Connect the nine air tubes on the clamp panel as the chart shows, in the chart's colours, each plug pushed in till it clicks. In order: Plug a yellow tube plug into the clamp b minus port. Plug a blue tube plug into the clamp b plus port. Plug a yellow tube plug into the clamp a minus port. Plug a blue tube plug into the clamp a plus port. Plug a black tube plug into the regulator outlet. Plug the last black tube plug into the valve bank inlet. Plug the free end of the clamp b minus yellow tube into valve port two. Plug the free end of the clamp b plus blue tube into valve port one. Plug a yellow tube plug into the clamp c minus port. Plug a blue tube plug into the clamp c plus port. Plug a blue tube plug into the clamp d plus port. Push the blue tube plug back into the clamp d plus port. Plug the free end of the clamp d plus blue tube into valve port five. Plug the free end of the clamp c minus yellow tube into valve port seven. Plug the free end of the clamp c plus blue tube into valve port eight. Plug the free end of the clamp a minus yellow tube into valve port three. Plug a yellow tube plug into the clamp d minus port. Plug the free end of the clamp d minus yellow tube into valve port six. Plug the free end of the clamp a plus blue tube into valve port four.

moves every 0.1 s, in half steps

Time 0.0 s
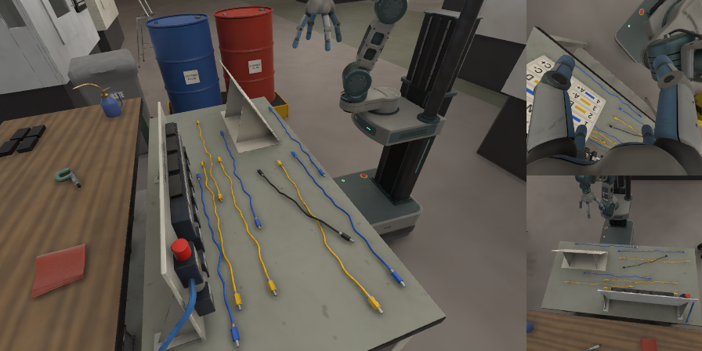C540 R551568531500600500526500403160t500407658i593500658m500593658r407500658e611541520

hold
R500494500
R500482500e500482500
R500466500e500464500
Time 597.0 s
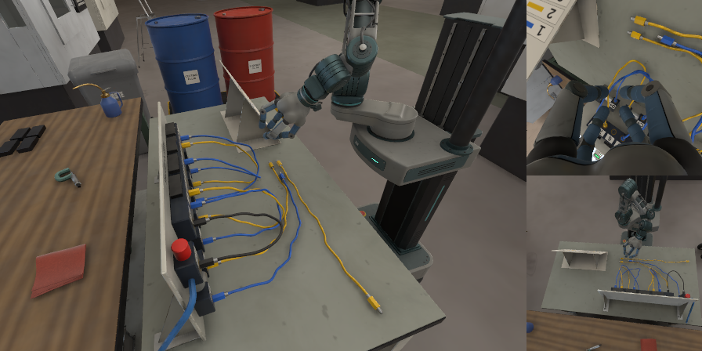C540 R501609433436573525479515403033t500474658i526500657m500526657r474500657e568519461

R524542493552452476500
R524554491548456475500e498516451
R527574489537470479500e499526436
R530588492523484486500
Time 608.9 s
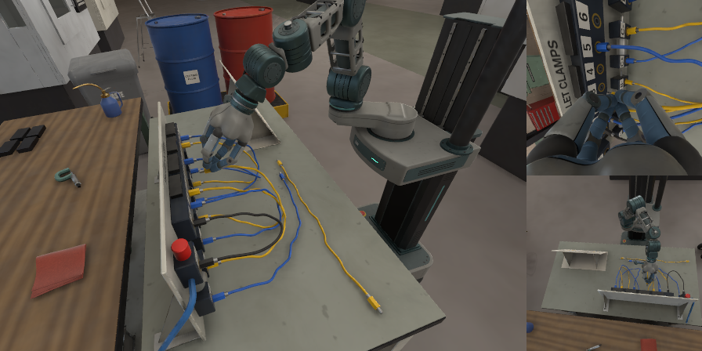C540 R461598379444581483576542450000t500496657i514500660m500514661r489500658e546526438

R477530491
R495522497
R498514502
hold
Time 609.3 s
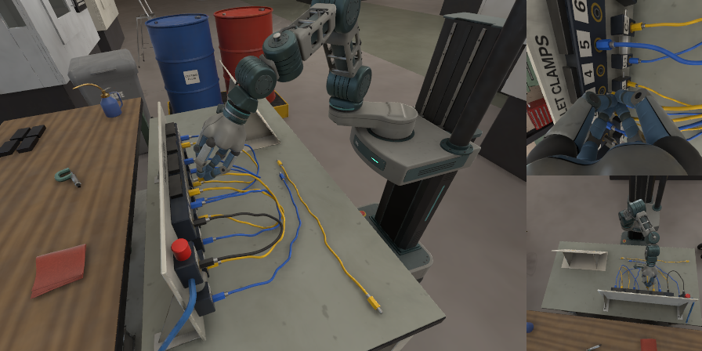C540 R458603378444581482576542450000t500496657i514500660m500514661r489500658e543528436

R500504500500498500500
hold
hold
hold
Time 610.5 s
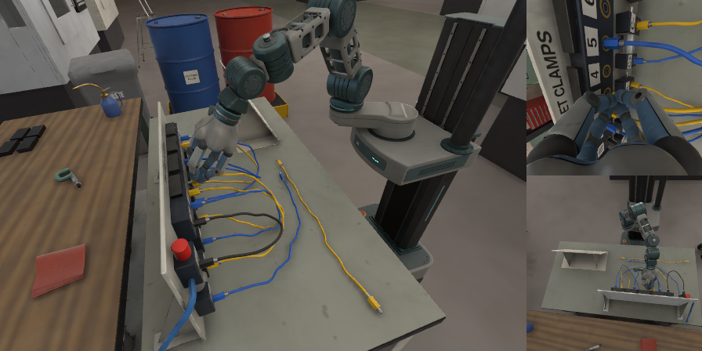C540 R454603376446582482578540452000t500496657i514500660m500514660r489500658e540530433

R483502494
hold
hold
hold
R494502499i455500465
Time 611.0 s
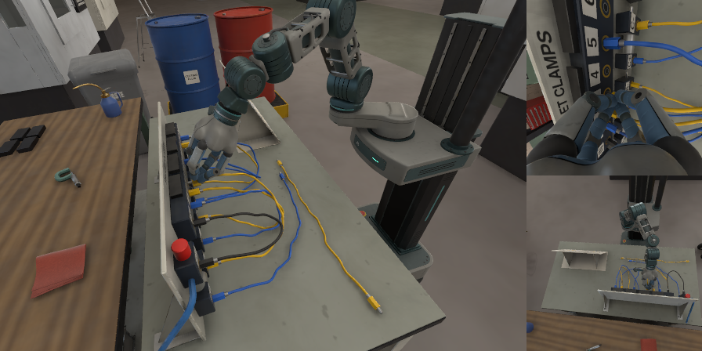C540 R454603376446582482578540452000t500496657i514500660m500513660r489500658e540530433

R502502502
R501502504
R497500505
R491500502
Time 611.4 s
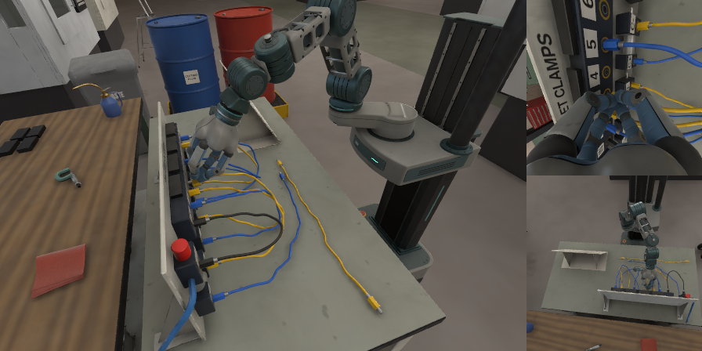C540 R454603377445581481577541452000t500496657i514500660m500513660r489500658e541530434

R486500497
R486500497
hold
hold
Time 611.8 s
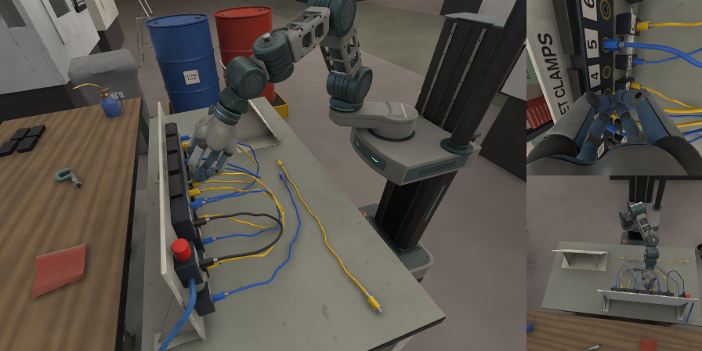C540 R454603377446582482578541452000t500496657i514500660m500513660r489500658e540530434

hold
R498502502
R505502503
R507502497
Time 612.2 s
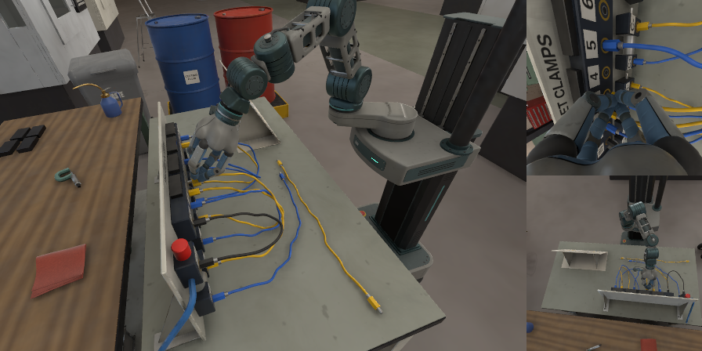C540 R454603377445582481577541452000t500496657i514500660m500513660r489500658e541530435

R502500490
R495500487m500456465
R488500491
hold
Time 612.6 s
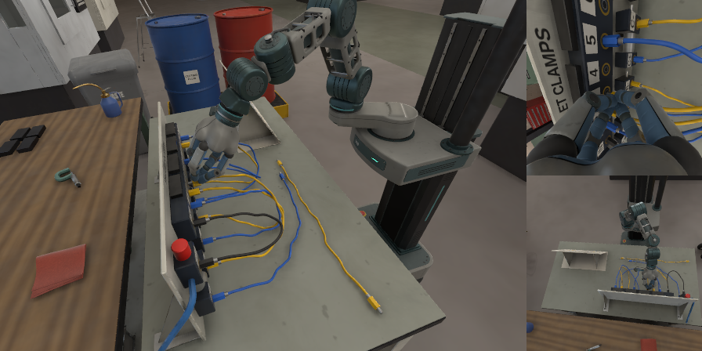C540 R454603375446582482578541452000t500496657i514500660m500513660r489500658e540530433

R486500497
hold
hold
hold
hold
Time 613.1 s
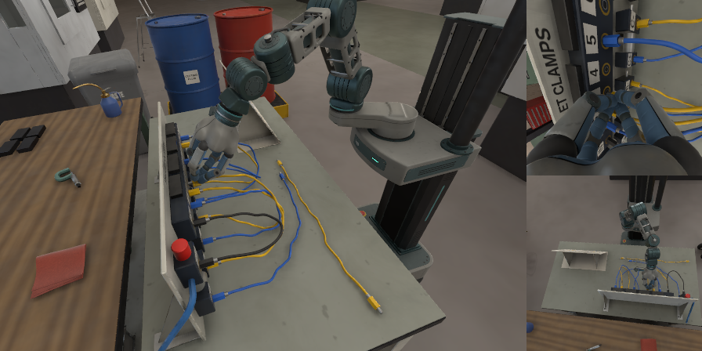C540 R454603375446582482578541452000t500496657i514500660m500513660r489500658e540530433

R498500500
R505500503
R501504504
R495506505
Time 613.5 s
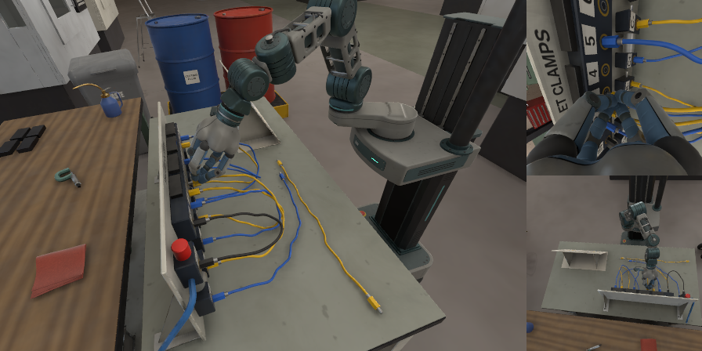C540 R454603376445581481577541452000t500496657i514500660m500513660r489500658e541530434

R489504502
R486502499
R484500497
hold
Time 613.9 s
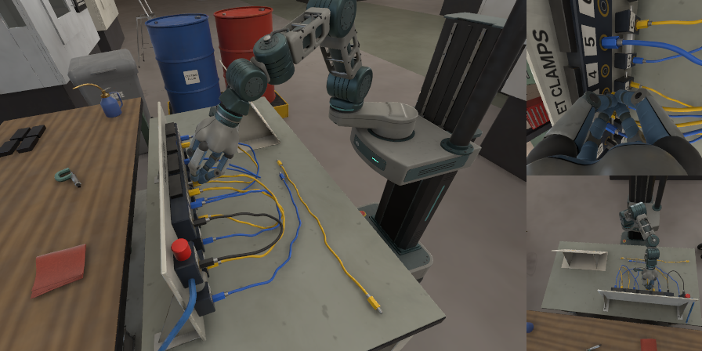C540 R454604376446582482578541452000t500496657i514500660m500513660r489500658e540530433

hold
R496500501
R505498503
R504496503
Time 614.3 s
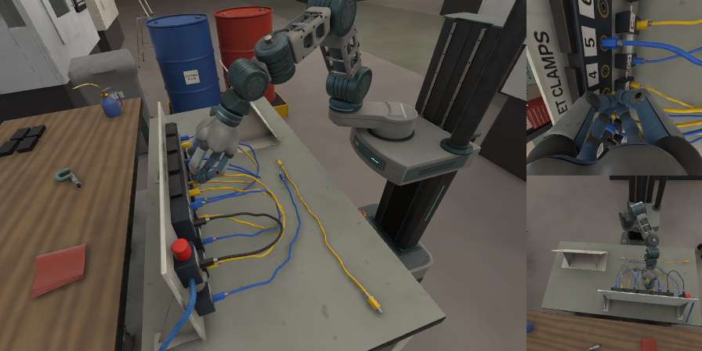C540 R454604376445581481577541452000t500496657i514500660m500513660r489500658e541530434

R498490500
R491490496
R487498495
hold
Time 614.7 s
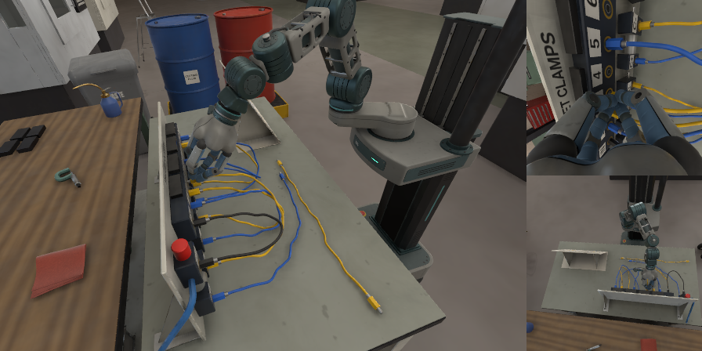C540 R453602376445582482577541452000t500496657i514500660m500513660r489500658e540530433

R495498497
hold
hold
R489500496
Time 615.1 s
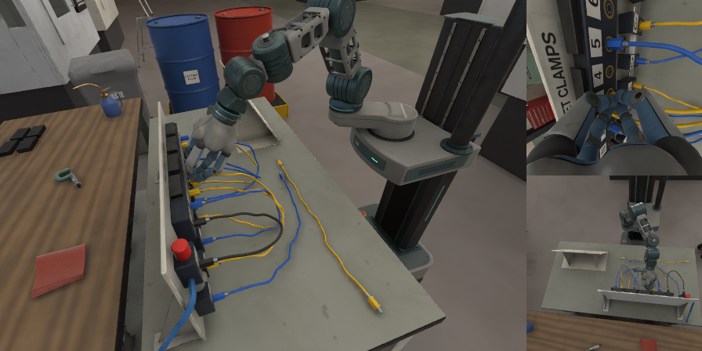C540 R452602376445582482577541452000t500496657i514500660m500513660r489500658e540530433

R481502494e487514495
R477500493
R475498493498500500500
R479498494497500504500
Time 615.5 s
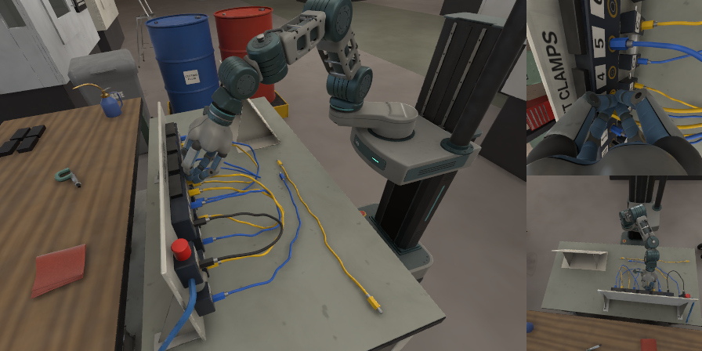C540 R451603375447583482578540452000t500496657i514500660m500513660r489500658e538532432

R485498495496500511500
R487500495492500519500
R489500496491500525500t500524482
R490500498490502529500
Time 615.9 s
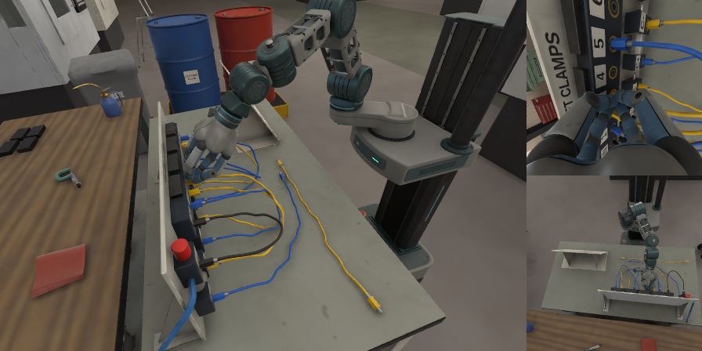C540 R451603376438575479573547451000t500496657i514500661m500514660r489500658e540531434

R492500498490502527500
R494498499492500517500
R496498499496500509500
Rm500455464
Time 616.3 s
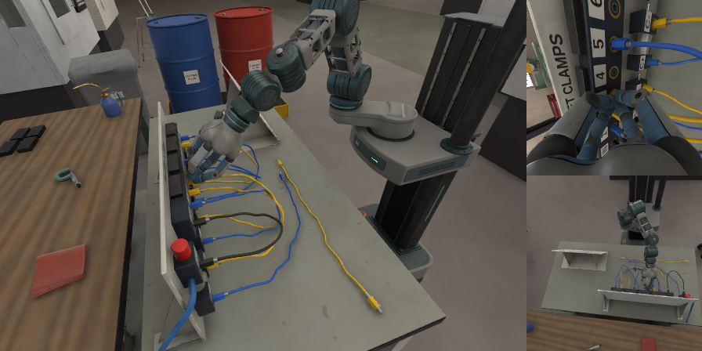C540 R452603376431569477569551449000t500496656i514500661m500514661r489500658e543530436

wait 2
R496498499t500520485i459500469m500459469r535500473
Rt500504494i478500484m500479484r517500487
R498498500t500485500i502500495m500503495r494500497
R500498500t500478502i512500497m500512497r485500500
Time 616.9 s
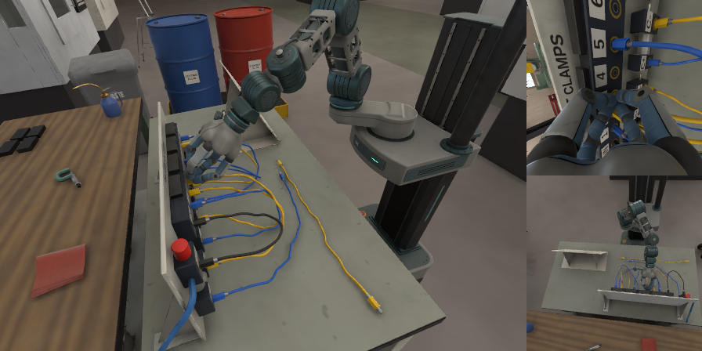C540 R451603376431568477568552448009t500488655i517500658m500516658r486500656e543530436

R504498501t500483502i513500498m500513498
R506498501t500490502i512500500m500511500
R504496503t500494501i504500500m500504500r494500501
R505492503t500495501
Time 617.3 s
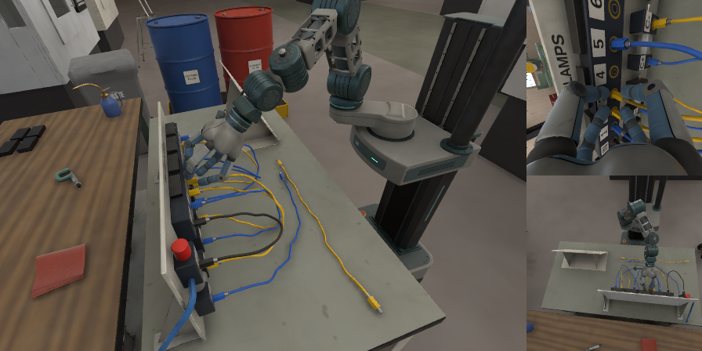C540 R452602376430568477568552448034t500475657i528500657m500527657r475500657e544529436

R511482504t500495501i498500501r496500501
R517476506t500498500r499500500
R525468507t500501500i499500500
R532464513500502500500t500502500r501500500
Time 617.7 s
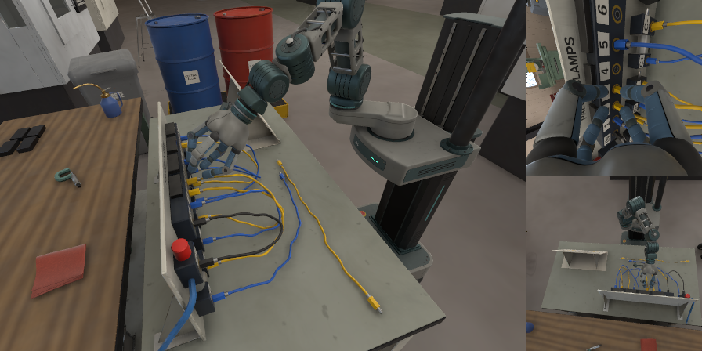C540 R457597377430568476568552448036t500472658i526500658m500527657r473500658e547527439

R545480522500512498500
R558504535500524498500
R571518543501532496500
R580522549501538496500
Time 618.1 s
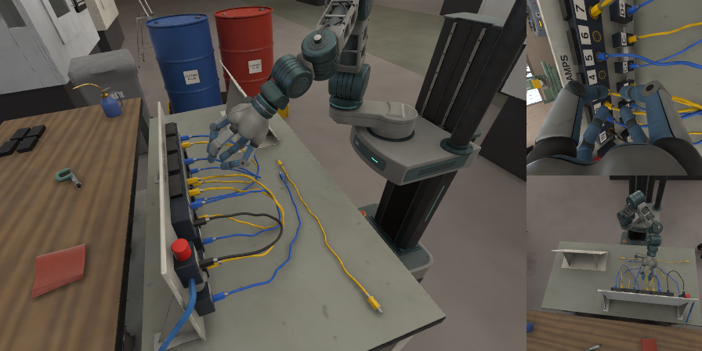C540 R469597385428569488559551437035t500473658i526500657m500527657r473500658e554523442

R579526553501540496500
R574530554503542496500
R570532556503542496500
R567532553501542496500
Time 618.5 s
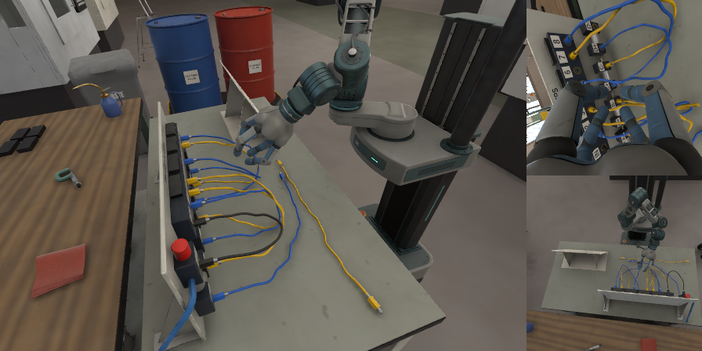C540 R485603397429570509540550423035t500473658i526500657m500527657r474500658e560522440

R562534554501542496500e514508482
R560536554501542496500e512516480
R554536554501542496500e507512477
R550536555501542496500e504508480
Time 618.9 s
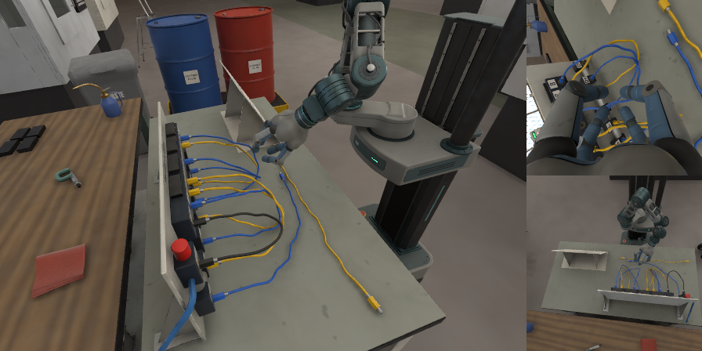C540 R497610409436572529517549414035t500473658i526500657m500527657r474500658e563524437

R544536554501540496500
R541534556498542498500
R538534555498542498500
R534538554499540496500
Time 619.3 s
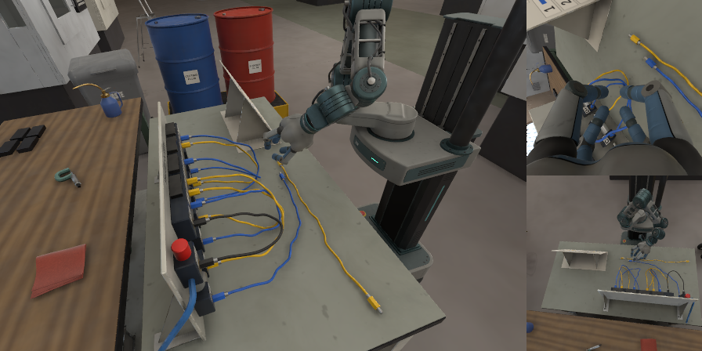C540 R506618421448573545492548413035t500473658i526500657m500527657r474500658e563526434

R528550551499538496500
R522562543498532498500
R514562530498522498500
R507554516498514498500
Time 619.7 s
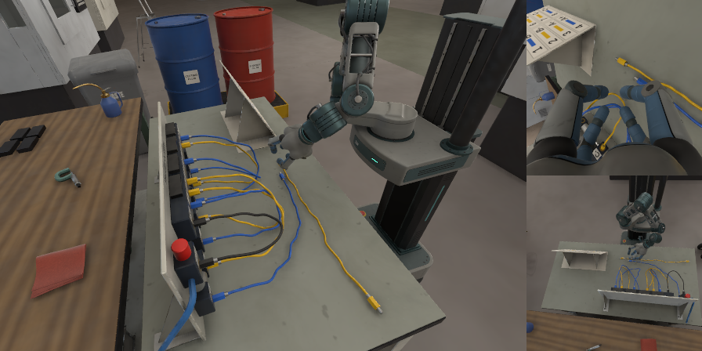C540 R510630429459574554475547416035t500473658i526500657m500527657r474500658e560530431

R502534509
R501516504
R502506502
hold
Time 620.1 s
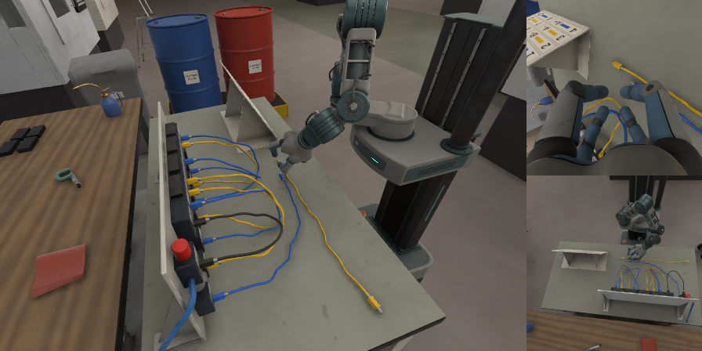C540 R510633430461574554473547416035t500473658i526500657m500527657r474500658e559532429

hold
hold
R500500500500502500500
hold
hold
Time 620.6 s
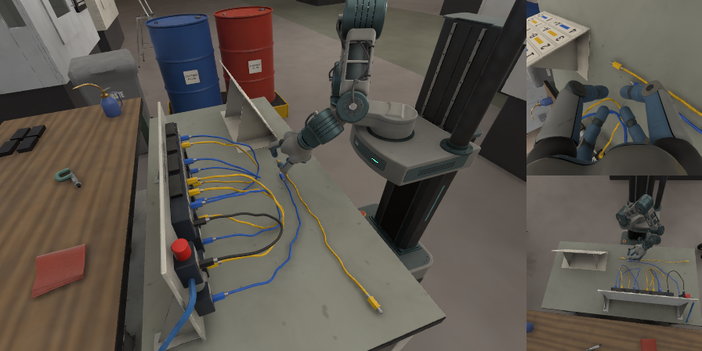C540 R510634430461574554473547416035t500473658i526500657m500527657r474500658e559532429

hold
R497512522498508500500
R495524544496520497500
R495530562496528497500
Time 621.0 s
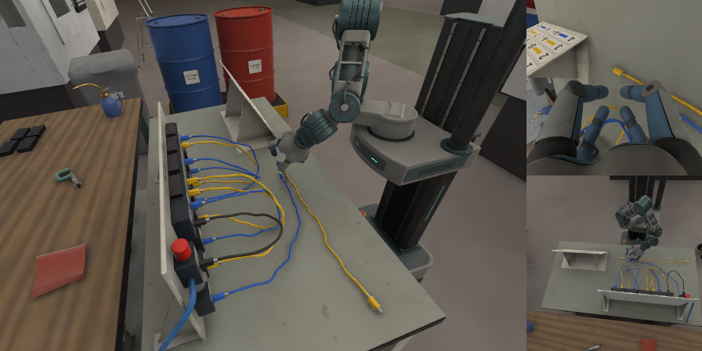C540 R510637436467575557466546418035t500473658i526500657m500527657r474500658e557533430

R495532564496530497500e473516523
R495536560495528497500e474516527
R495538554495524497500e471516521
R496540538496514499500e480520510
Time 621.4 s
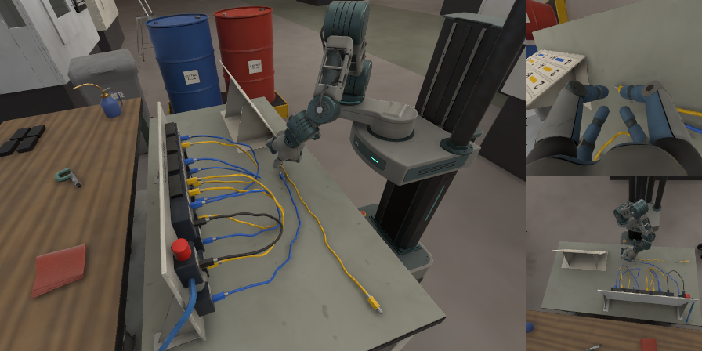C540 R509645448480578560451545425035t500473658i526500657m500527657r474500658e551536434

R497542522e481524494
R498534510500502500500e486518489
R500524502e490516490
R500512500
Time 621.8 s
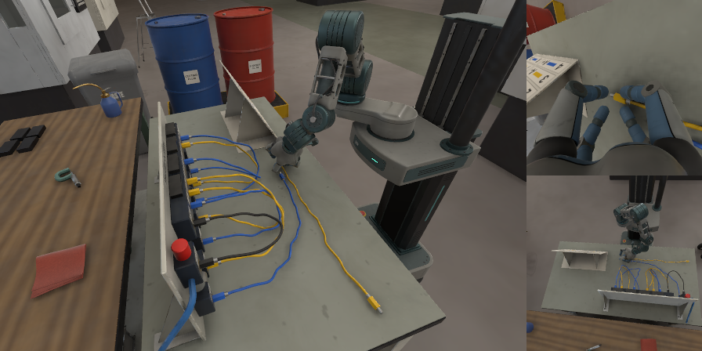C540 R509651450481578560450545426035t500473658i526500657m500527657r474500658e548540433

hold
hold
hold
Rt500506500i495500501m500496501r506500500
R500502500i495500501
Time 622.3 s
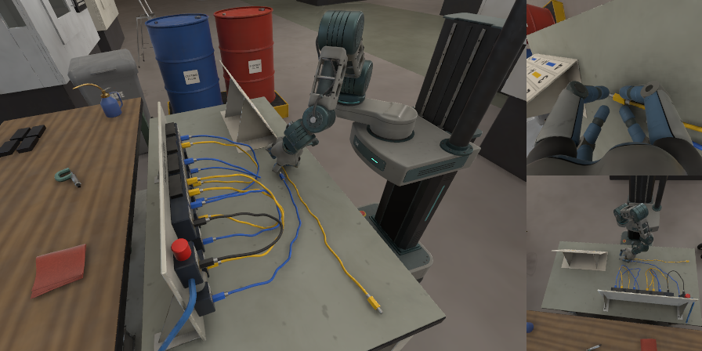C540 R509651450480578560450545426030t500477658i524500658m500525658r476500658e548540433

Rt500506500i495500500m500496500r506500500
Rt500506500i494500500m500494500r506500500
Rt500506500i494500500m500494500r506500500
Rt500506500i494500500m500495500r506500500
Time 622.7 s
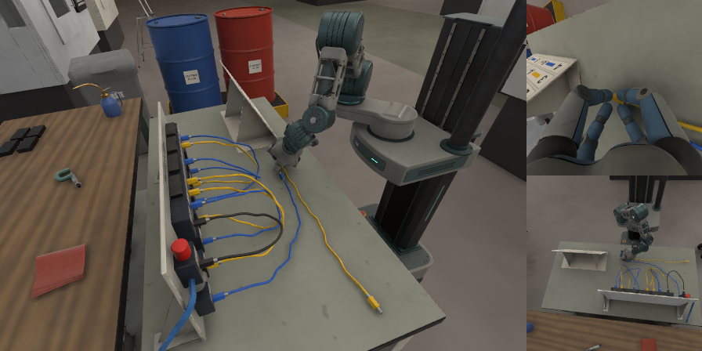C540 R509651450480578560450545426017t500484658i518500658m500520658r483500658e548541433

Rt500506499i493500499m500494499r506500499
Rt500506500i493500499m500493500r506500500
Rt500505500i492500499m500493499r506500500
Rt500505500i492500499m500492499r505500500
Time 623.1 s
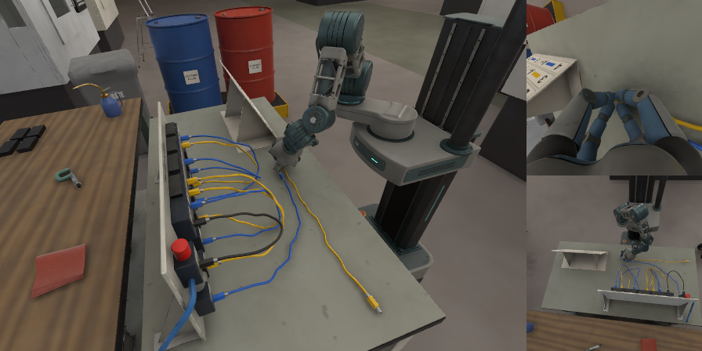C540 R509651450480578560450545426009t500490658i516500660m500518660r488500659e548541433

Rt500505499i490500498m500490498r506500499
R500502502i490500497m500490498
R500504502m500488497r506500498
R500506502t500506497i488500494m500489495r508500496
Rt500509495i483500491m500484491r513500493
Rt500512494i479500489m500480489r517500491
R500506502i479500489r517500491
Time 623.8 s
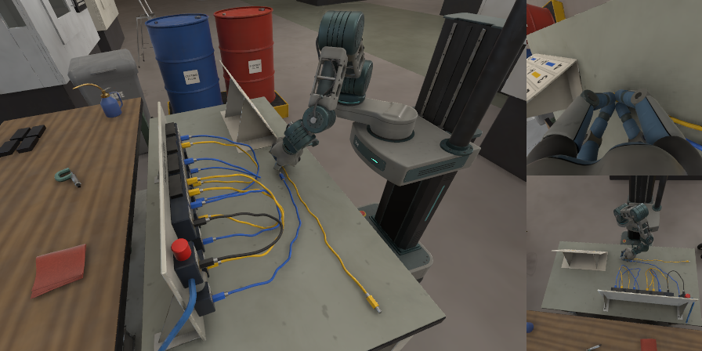C540 R509651450480578560450545426005t500492659i514500661m500516660r490500659e548541433

hold
Rt500511494
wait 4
R500504502
hold
R500500502
R500498502
R500496502
R500494502
hold
